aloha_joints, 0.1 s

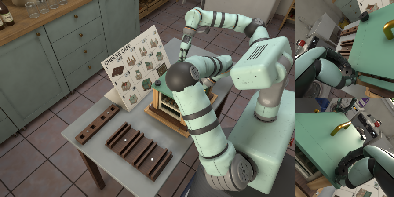R joints 102 80 -77 87 -71 95 83, 521 -258 208, -1 0 -100, -10 100 0, 19, tips 11 24 104, 21 54 105, 6 57 105. L joints 148 25 -94 111 -106 117 -63, 353 -26 209, 0 0 -100, -63 -77 0, 18, tips 17 -25 104, 20 -56 105, 5 -56 105. Torso joints 165. Base. Camera 127 565 917, 40 -52 -76, -79 -61 0
[2.575, 0.444, -1.635, 1.944, -1.844, 2.045, -1.103, 0.22, 0.017, -0.025, 0.104, 0.020, -0.056, 0.105, 0.005, -0.056, 0.105, 1.772, 1.403, -1.353, 1.519, -1.232, 1.654, 1.451, 0.23, 0.011, 0.024, 0.104, 0.021, 0.054, 0.105, 0.006, 0.057, 0.105, 0.165, 0.000, 0.000, 0.000]

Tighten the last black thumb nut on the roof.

[2.580, 0.490, -1.618, 2.039, -1.903, 1.947, -1.194, 0.02, 0.013, -0.050, 0.093, 0.018, -0.041, 0.101, 0.005, -0.042, 0.099, 1.751, 1.476, -1.327, 1.630, -1.231, 1.454, 1.772, 0.04, 0.018, 0.051, 0.093, 0.018, 0.040, 0.100, 0.005, 0.042, 0.098, 0.165, 0.000, 0.000, 0.000]
